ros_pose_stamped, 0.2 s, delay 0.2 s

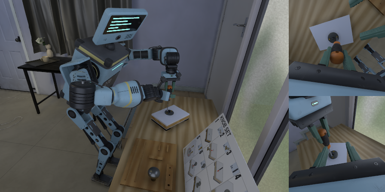R 550 -126 244, 40 83 -38, 91 -40 8, 52. L 538 -35 232, 1 0 -100, -90 -43 -1, 32. Base. Camera 650 -1007 692, -24 85 -47, 96 29 3
right_pose: {position: {x: 0.5499, y: -0.1256, z: 0.2441}, orientation: {x: -0.684, y: -0.474, z: -0.481, w: 0.277}}
right_gripper: {position: 0.0522}
left_pose: {position: {x: 0.5378, y: -0.0348, z: 0.2317}, orientation: {x: -0.845, y: 0.535, z: -0.003, w: 0.004}}
left_gripper: {position: 0.0321}
base: {forward: 0.0000, left: 0.0000, turn_left: 0.000}

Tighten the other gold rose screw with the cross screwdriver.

right_pose: {position: {x: 0.5504, y: -0.1257, z: 0.2437}, orientation: {x: -0.684, y: -0.473, z: -0.481, w: 0.277}}
left_pose: {position: {x: 0.5390, y: -0.0340, z: 0.2277}, orientation: {x: -0.510, y: 0.860, z: -0.003, w: 0.000}}
left_gripper: {position: 0.0002}
base: {forward: 0.0000, left: 0.0001, turn_left: 0.001}
